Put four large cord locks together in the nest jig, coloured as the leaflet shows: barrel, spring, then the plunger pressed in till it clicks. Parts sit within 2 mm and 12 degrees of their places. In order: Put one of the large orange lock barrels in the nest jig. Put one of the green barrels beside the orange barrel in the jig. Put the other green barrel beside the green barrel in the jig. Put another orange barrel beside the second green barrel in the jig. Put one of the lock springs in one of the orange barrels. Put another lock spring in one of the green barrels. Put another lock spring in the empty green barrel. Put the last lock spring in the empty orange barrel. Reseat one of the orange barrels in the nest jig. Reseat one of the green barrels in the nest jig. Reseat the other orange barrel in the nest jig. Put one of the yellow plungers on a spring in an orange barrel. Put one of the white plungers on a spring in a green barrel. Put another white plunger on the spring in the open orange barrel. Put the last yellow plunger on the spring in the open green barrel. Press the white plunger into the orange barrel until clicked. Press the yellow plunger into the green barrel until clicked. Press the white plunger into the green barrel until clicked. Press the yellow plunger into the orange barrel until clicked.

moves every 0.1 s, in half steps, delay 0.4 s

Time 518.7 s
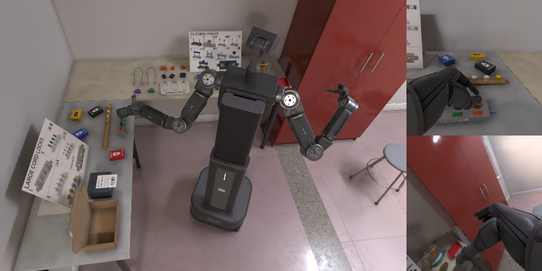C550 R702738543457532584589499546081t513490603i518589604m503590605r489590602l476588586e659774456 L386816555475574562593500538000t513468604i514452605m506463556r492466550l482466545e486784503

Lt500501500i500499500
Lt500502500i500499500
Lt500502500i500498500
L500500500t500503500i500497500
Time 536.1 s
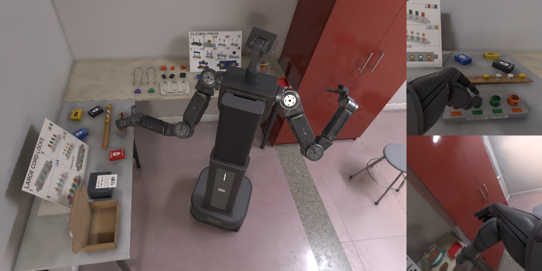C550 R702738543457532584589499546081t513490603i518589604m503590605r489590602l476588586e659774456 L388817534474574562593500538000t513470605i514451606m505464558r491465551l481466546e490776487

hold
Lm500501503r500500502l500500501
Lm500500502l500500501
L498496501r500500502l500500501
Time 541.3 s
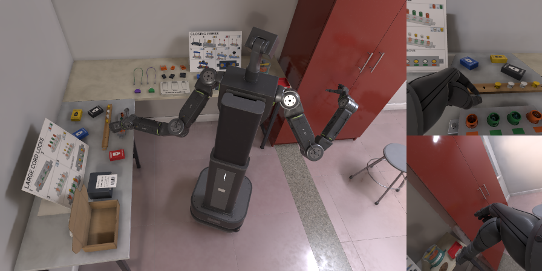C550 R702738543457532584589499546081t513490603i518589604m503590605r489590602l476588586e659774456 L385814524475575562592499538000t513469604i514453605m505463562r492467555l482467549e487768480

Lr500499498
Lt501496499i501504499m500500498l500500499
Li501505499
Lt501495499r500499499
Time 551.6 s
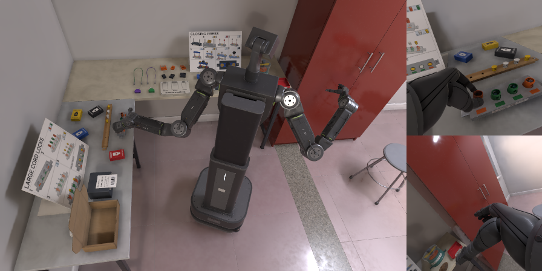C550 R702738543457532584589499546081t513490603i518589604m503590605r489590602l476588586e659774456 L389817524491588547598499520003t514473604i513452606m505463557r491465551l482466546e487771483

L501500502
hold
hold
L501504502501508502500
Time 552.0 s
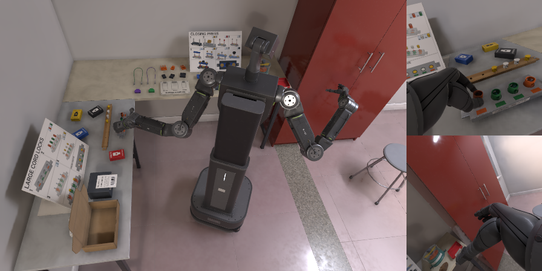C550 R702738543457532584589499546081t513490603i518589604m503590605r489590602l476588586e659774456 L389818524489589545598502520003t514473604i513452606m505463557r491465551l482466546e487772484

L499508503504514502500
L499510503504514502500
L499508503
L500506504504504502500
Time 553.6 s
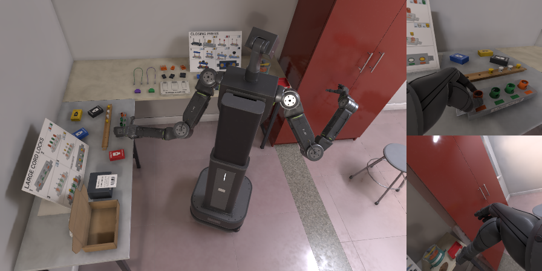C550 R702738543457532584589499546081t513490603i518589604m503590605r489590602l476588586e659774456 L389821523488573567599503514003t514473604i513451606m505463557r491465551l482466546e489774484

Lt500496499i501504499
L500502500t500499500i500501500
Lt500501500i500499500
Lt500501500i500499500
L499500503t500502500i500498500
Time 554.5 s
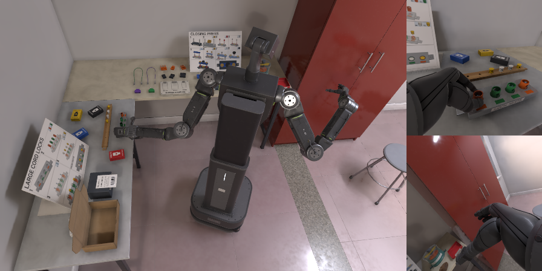C550 R702738543457532584589499546081t513490603i518589604m503590605r489590602l476588586e659774456 L389822523488573567599503514006t513475604i513450606m505463557r491465551l482466546e489774484

Lm500501503l500501502
Li500499500m500500503r500501502l501501502
Lr500500502
L499496503500502500500l500500501
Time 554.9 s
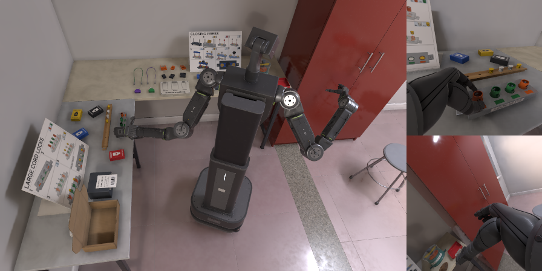C550 R702738543457532584589499546081t513490603i518589604m503590605r489590602l476588586e659774456 L389822523488573567599503514016t513481604i513442605m506463558r492466552l482466547e489774485

L500490504m500500501
L499482513499508498500l500500501
L498476523497514499500
L493474538494524499500
L491478553493532500500
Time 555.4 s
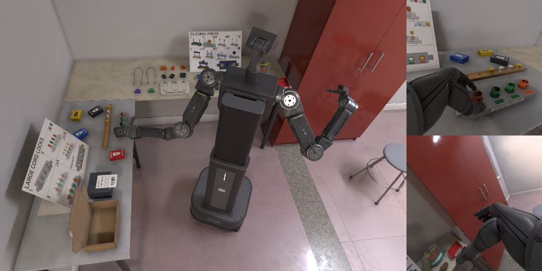C550 R702738543457532584589499546081t513490603i518589604m503590605r489590602l476588586e659774456 L389821523488573567599503514019t513483604i513439605m506464562r492466555l482468549e489774484

L488482564492538498500
L487490570492542498500
L485498571492544498500
L486508572490544499500
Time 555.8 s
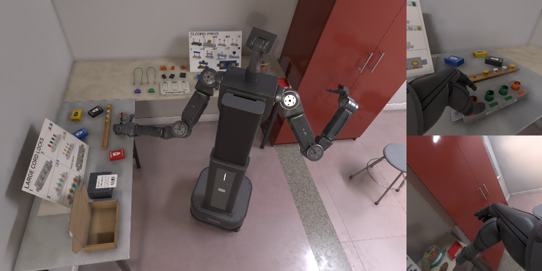C550 R702738543457532584589499546081t513490603i518589604m503590605r489590602l476588586e659774456 L389818527494575566600503505019t513483604i513439605m506464562r492466555l482468550e487772484

L489514561490536499500
L494520546493526500500
L498518527
L499514513
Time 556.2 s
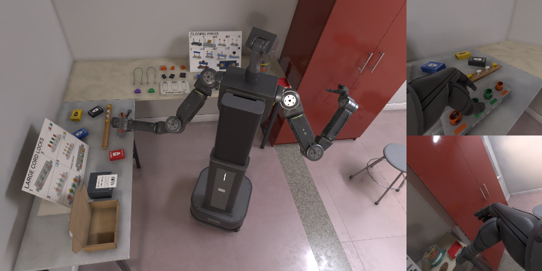C550 R702738543457532584589499546081t513490603i518589604m503590605r489590602l476588586e659774456 L387817539512578561598501478019t513483604i513439605m506464562r492466555l482468550e475769492

L500508504
hold
hold
L500502500
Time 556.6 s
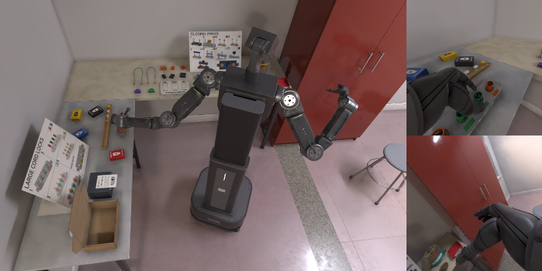C550 R702738543457532584589499546081t513490603i518589604m503590605r489590602l476588586e659774456 L386820545519580557595501467019t513483604i513439605m506464562r492466555l482468550e470769498

hold
hold
hold
L501504502499502498500
L501506502t500497500i500502500
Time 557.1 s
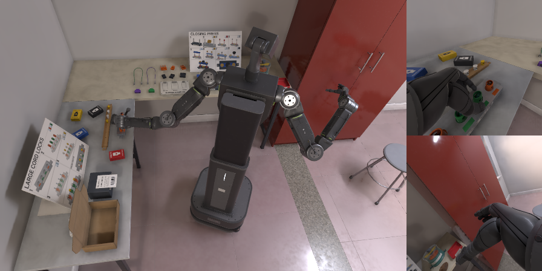C550 R702738543457532584589499546081t513490603i518589604m503590605r489590602l476588586e659774456 L386821545519580557595501467019t513483604i513439605m506464562r492466555l482468550e470769499

L501506502t500495500i500504500
hold
Lt500496500i500504500
Lt500496500i500504500
Li500504500
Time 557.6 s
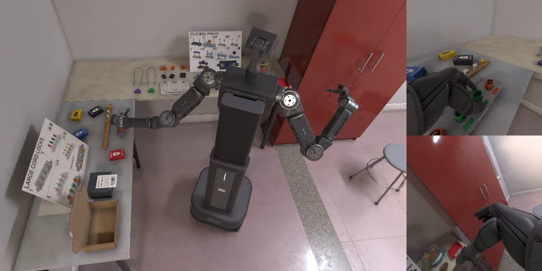C550 R702738543457532584589499546081t513490603i518589604m503590605r489590602l476588586e659774456 L386822545520580557594500467017t513481604i513440605m506464562r492466555l482468550e469769499

Lt499496500i500504500
Lt499496500i500504500
Lt499496500i500505500
Lt500497499i500503499
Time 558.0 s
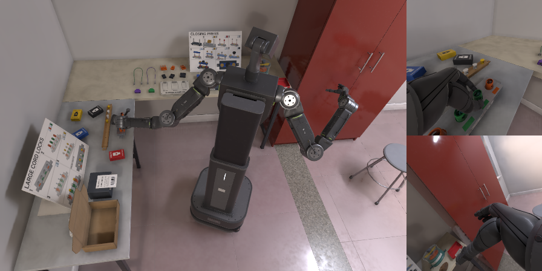C550 R702738543457532584589499546081t513490603i518589604m503590605r489590602l476588586e659774456 L386822545520580557594500467009t513476604i513445605m506464562r492466555l482468550e469769500

Lt500493497i501507497m500500498r500500498l500499498
Lm500500497l501500498
Lt500491498i501508498r500500497
Lt500495499i501504500m500500497l501500498
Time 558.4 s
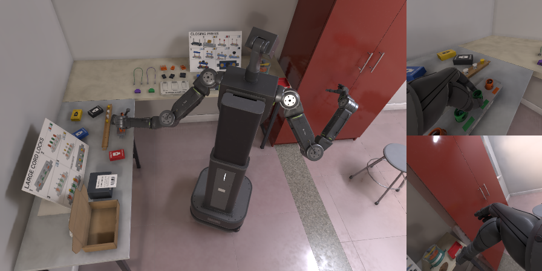C550 R702738543457532584589499546081t513490603i518589604m503590605r489590602l476588586e659774456 L386822545520580557594500467005t513474605i513448606m506464562r492466555l482468550e469769500

Li500503500m500500497r500500498
Lt499496499r500499498
Ll500499499
hold
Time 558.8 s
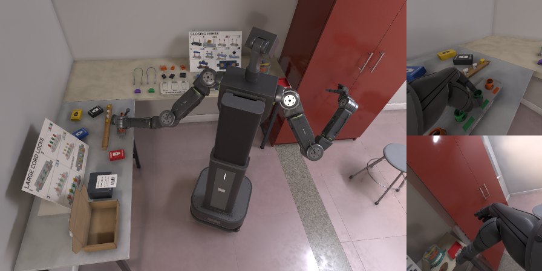C550 R702738543457532584589499546081t513490603i518589604m503590605r489590602l476588586e659774456 L386822545520580557594500467003t514473604i513450605m506464559r492466553l483468548e469769500

hold
L501494502
L501488502
L501476502
L501466502499500503500
L503464501498500515500t500494498i501505498
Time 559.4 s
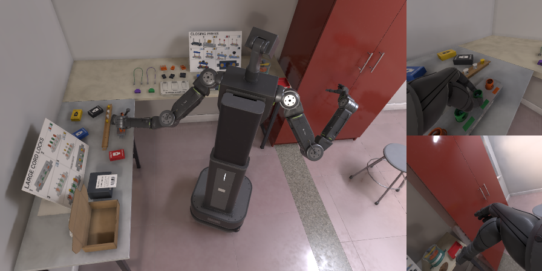C550 R702738543457532584589499546081t513490603i518589604m503590605r489590602l476588586e659774456 L386822545520580557594500467004t513473604i513449605m506464557r492465551l482466546e469769500

L504468500498500530500i501506498r500500499
L507480500496500543500t501494498i501506498m500499499l500500499
L508490502497500547500t501493498m500499498r500499498
L507498503495500548500t501492498i501507498m500500498l500499498
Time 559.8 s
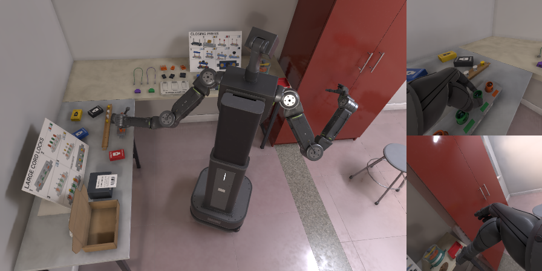C550 R702738543457532584589499546081t513490603i518589604m503590605r489590602l476588586e659774456 L386818545519581556594501467003t512472604i513450605m506464557r492465551l482466546e470768497

L507500503495500548500m500500498r500499498
L507502503495500548500m500500498r500499498
L507502503495500545500t501494498
L507502503497500533500t501495499i501506499
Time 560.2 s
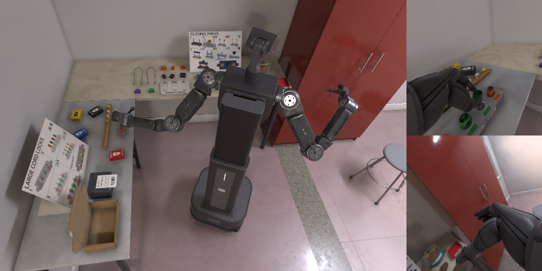C550 R702738543457532584589499546081t513490603i518589604m503590605r489590602l476588586e659774456 L386815545501584554592521467002t512471604i513450605m506463556r492465550l482466545e476771493

Lt501496499i500505499
Lt501498499i500503499m500500501r500501501l500500501
Lt501497499m500500502r500501502
Lm500500503l500501502
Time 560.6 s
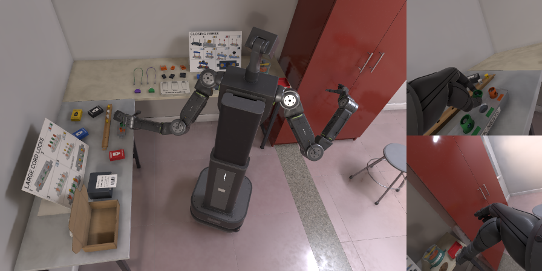C550 R702738543457532584589499546081t513490603i518589604m503590605r489590602l476588586e659774456 L387815545479583552583543465002t513471604i513450605m506463554r492464548l482465544e484778494

Lr500500502
hold
hold
L499500503500496496500
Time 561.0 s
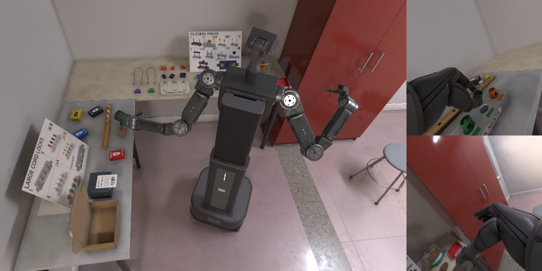C550 R702738543457532584589499546081t513490603i518589604m503590605r489590602l476588586e659774456 L387815545474582551581547465003t513472604i513450605m506463555r492465549l482465544e486780495

L499502503500490493500
L498502504502482485500
L499504503504476476500
L500504504504470472500
L499502506505468471500
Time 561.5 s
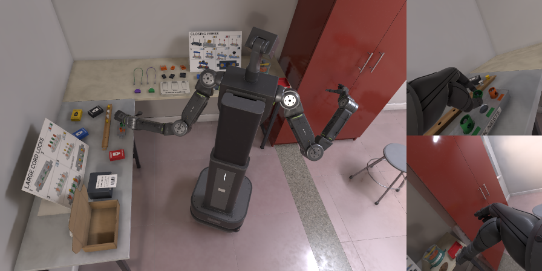C550 R702738543457532584589499546081t513490603i518589604m503590605r489590602l476588586e659774456 L387815545475582551583546467003t513472604i513450605m506463556r492465550l482466546e486780494

L498502504504466469500
L497502502504466469500
L497504502504466469500
L498506501504466469500t501496499
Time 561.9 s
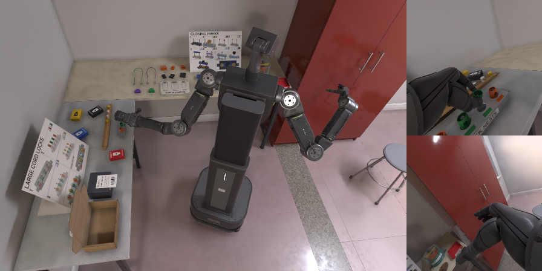C550 R702738543457532584589499546081t513490603i518589604m503590605r489590602l476588586e659774456 L387816545479584549591535478003t513472604i513450605m506463556r492465550l482466546e486778493

L498504501504466469500t501495499i501504499
L498504501504468472500t501494498i501505498m500500499r500500499l500500499
L498502501502474477500t501493498i501506498r500500498l500499499
L498502501502482485500t501492498i501507498m500500498l500499498
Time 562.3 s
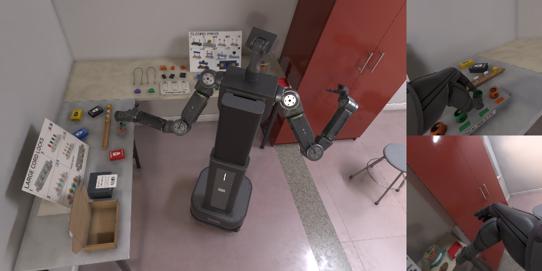C550 R702738543457532584589499546081t513490603i518589604m503590605r489590602l476588586e659774456 L387817546485586548599517500003t513472604i513450605m506463556r492465550l482466546e486782498

L500502500t500496499i500504499
L500502500500496496500t500498500i500503500l501500500
L501502502i500503499m499500501r500500501
Lm499500502l501501502
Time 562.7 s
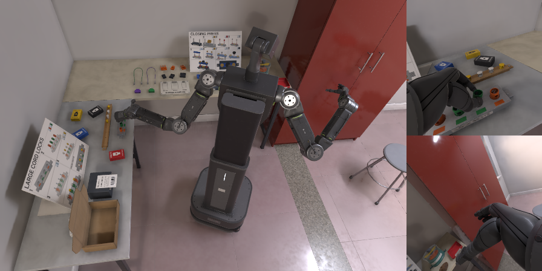C550 R702738543457532584589499546081t513490603i518589604m503590605r489590602l476588586e659774456 L386817546490587548599503515002t513471604i513450605m506463555r492465549l482466545e485783503

Lr500500502
hold
hold
L491500501504500502500
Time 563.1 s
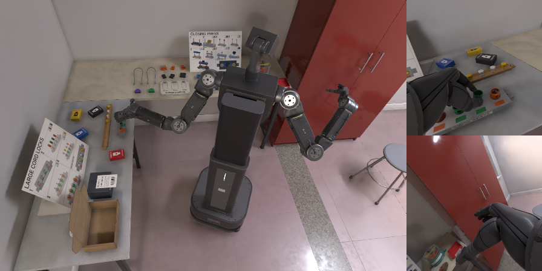C550 R702738543457532584589499546081t513490603i518589604m503590605r489590602l476588586e659774456 L387818546491587548598501517003t513472604i513450605m505463555r492465549l482466545e484783504

L481500500508502502500
L483502499509502504500
L489504497508500502500
L496506498
hold
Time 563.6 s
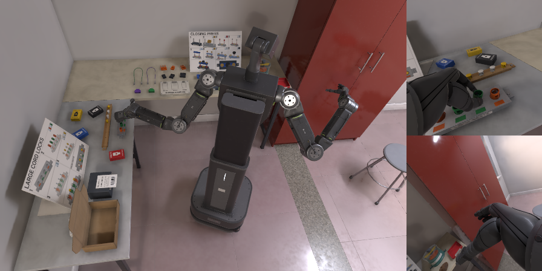C550 R702738543457532584589499546081t513490603i518589604m503590605r489590602l476588586e659774456 L386818546490587549598501517003t513472604i513450605m505463556r492465551l482466546e484783504

L500504500496500500500
L500502500490500499500
L502502499487500499500
L502502499486500497500
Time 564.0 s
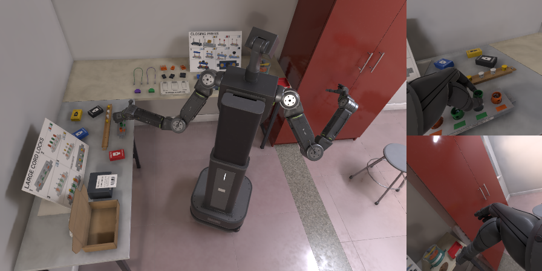C550 R702738543457532584589499546081t513490603i518589604m503590605r489590602l476588586e659774456 L384819545490584553599501517003t513472604i513450605m505463556r492465551l482466546e483783504

L502502499486500497500
L500502500486500497500
hold
hold
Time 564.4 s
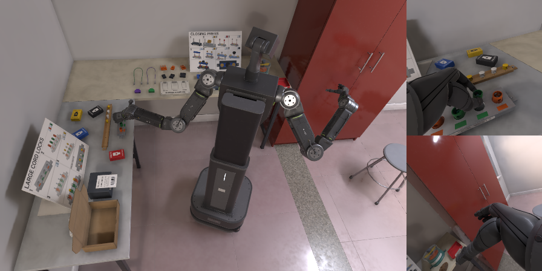C550 R702738543457532584589499546081t513490603i518589604m503590605r489590602l476588586e659774456 L384819545490587549599502517003t513472604i513450605m505463556r492465551l482466546e483782504

hold
Lt501495498
Lt501494498i501504499
Lt501493498i501505499m500500499r499500499l500499499
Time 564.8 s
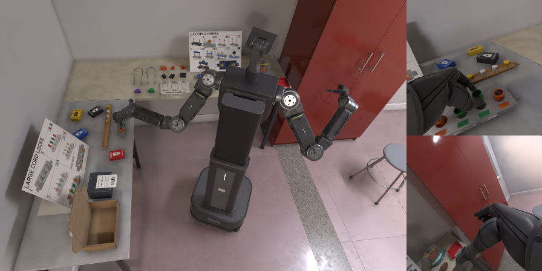C550 R702738543457532584589499546081t513490603i518589604m503590605r489590602l476588586e659774456 L384819545491590543599501517003t513472604i513450605m505463556r492465551l482466546e482782504

Lt500494499r499500498
Lt500496499i500504499
L500500500t500495498i500506498r500500499l500500499
L500496500t500493498m500500499
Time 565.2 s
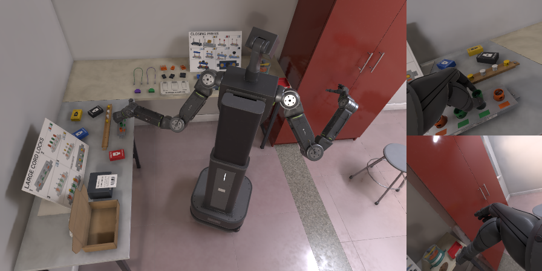C550 R702738543457532584589499546081t513490603i518589604m503590605r489590602l476588586e659774456 L384819545491590543599501517002t514471604i513450605m505463556r492465551l482466546e482782504

L501492502494502499500t500496499i501503499
L503488505483506496500t500497499i500502499m500500501
L508488509473510495500r500500501l500500501
L513492513468514494500
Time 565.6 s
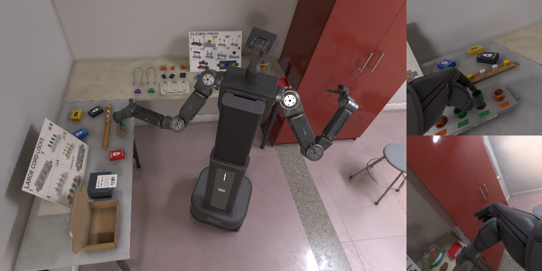C550 R702738543457532584589499546081t513490603i518589604m503590605r489590602l476588586e659774456 L384819545491590543599501517002t514472604i513450605m505463555r491465549l482466545e482782504

L515498512471512495500m500500501
L511500510478510495500
hold
L502502503
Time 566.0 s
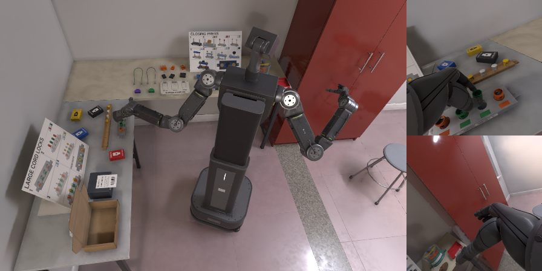C550 R702738543457532584589499546081t513490603i518589604m503590605r489590602l476588586e659774456 L385818545494593536599501514003t514472604i513449605m505463556r491465549l482466544e480781504

hold
hold
hold
hold
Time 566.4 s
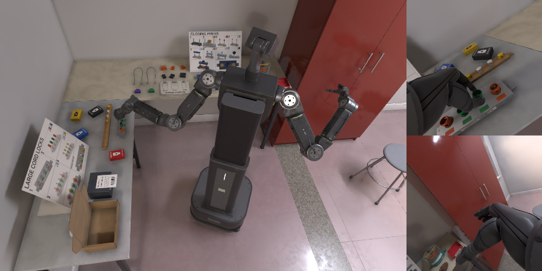C550 R702738543457532584589499546081t513490603i518589604m503590605r489590602l476588586e659774456 L387818546498597523600500508003t514472604i513449605m505463556r491465550l482466545e478779504

L501500497512498504500
L500502496520498506500
L501504494520498506500
L501506497
L500508500
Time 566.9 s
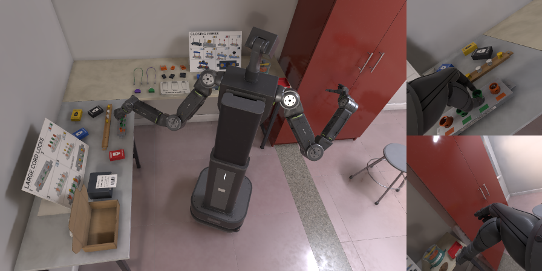C550 R702738543457532584589499546081t513490603i518589604m503590605r489590602l476588586e659774456 L387818546498597523600500508003t514472604i513449605m505463556r491465550l482466545e478779504

L499508503503500501500
L500506504504500502500
L500504504508500502500
L502504499520500502500
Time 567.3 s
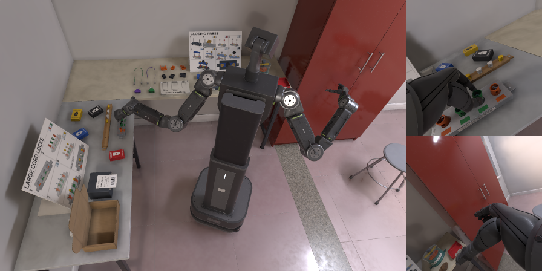C550 R702738543457532584589499546081t513490603i518589604m503590605r489590602l476588586e659774456 L387818546495595532600502509003t514472604i513449605m505463556r491465550l482466545e481781503

L501504494530500502500
L502506492530500502500
L502508492523500502500
L501508494
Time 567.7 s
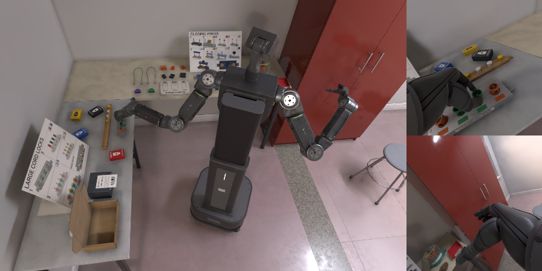C550 R702738543457532584589499546081t513490603i518589604m503590605r489590602l476588586e659774456 L386819546495594534600502509003t514472604i513449605m505463556r491465550l482466545e481781503

L501508497506500501500
hold
hold
hold
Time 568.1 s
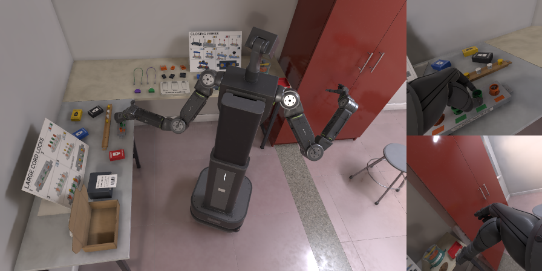C550 R702738543457532584589499546081t513490603i518589604m503590605r489590602l476588586e659774456 L387820546494587548600502509003t514472604i513449605m505463556r491465550l482466545e484782502

L500502500t499498500r500500501
Lt500499500i500501500r500500501
Lt500501500i500499500r500500499
Li500498500r500500499
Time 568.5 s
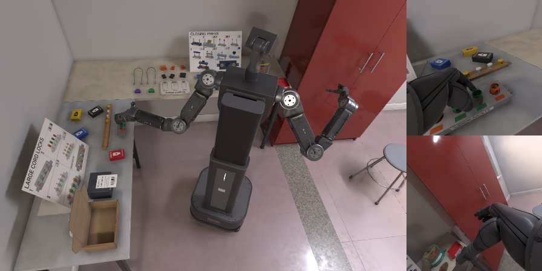C550 R702738543457532584589499546081t513490603i518589604m503590605r489590602l476588586e659774456 L387821545493586550600502509003t514472604i513449605m505463556r491465550l482466545e484782502

Lt500502500i500498500
Lt500503500i500497500
Lt500507500i500494500m500500501r500500501l500500501
Lt500508500i500493500m500501503r500500502
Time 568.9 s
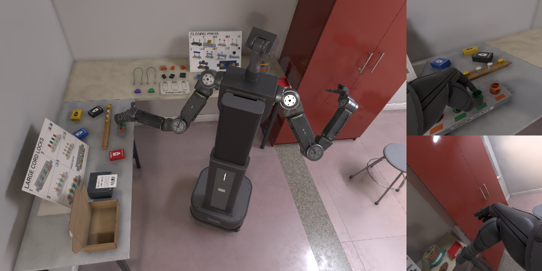C550 R702738543457532584589499546081t513490603i518589604m503590605r489590602l476588586e659774456 L387821545493586550600502509004t513473604i513448605m505463556r492465550l482466545e484782502

Lr500500503
Lm500501503l500500501
Li499498500m500500503l500500501
Lr500500502l501502503
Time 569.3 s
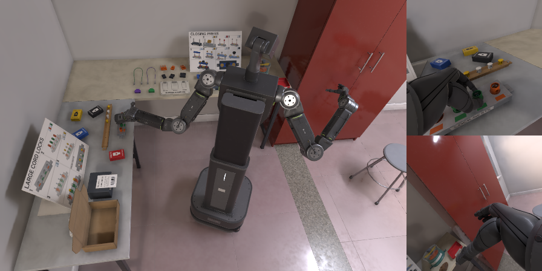C550 R702738543457532584589499546081t513490603i518589604m503590605r489590602l476588586e659774456 L387821545493586550600502509011t513477604i513444605m505463557r492465550l482466546e484782502

L501496502
L499490503497500499500t500501500
L499480510494500499500r500501501l500500501
L497470521492500498500
L495474541486502497500
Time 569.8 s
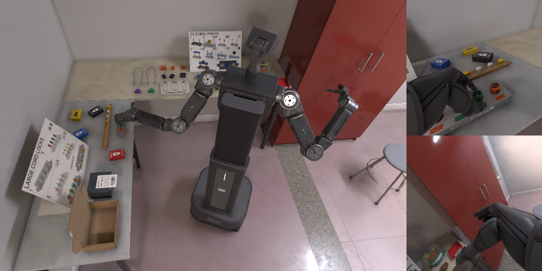C550 R702738543457532584589499546081t513490603i518589604m503590605r489590602l476588586e659774456 L387821545493586550600502509018t513482604i512439605m505464562r492465553l482467548e484782502

L492486559481504496500r500501501
L492504562478504495500
L494516546483502496500
L497520525
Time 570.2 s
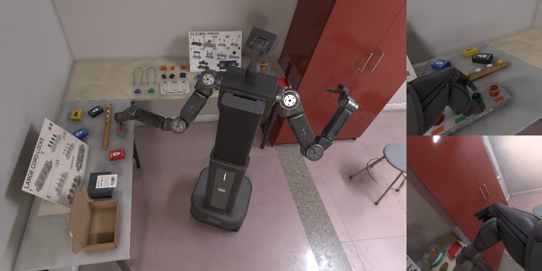C550 R702738543457532584589499546081t513490603i518589604m503590605r489590602l476588586e659774456 L387819546494587548600502509018t513482604i512439605m505464562r492466555l482467550e483782502

L499516510
hold
L500502500498500501500
hold
